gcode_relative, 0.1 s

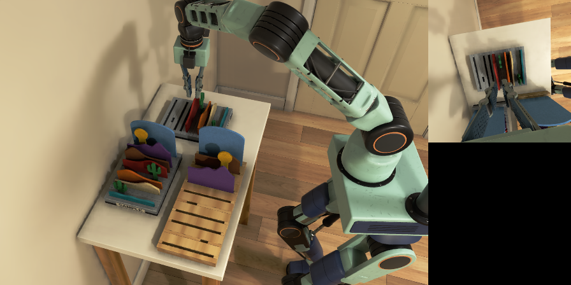R 502 -293 965, 1 0 -100, -99 14 -1, 15. Base. Camera 414 662 1823, 1 -65 -76, -100 -3 0

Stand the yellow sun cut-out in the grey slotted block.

G91 G1 X-9.0 Y20.6 Z7.0 A0.0 B0.1 C7.4 S15.0
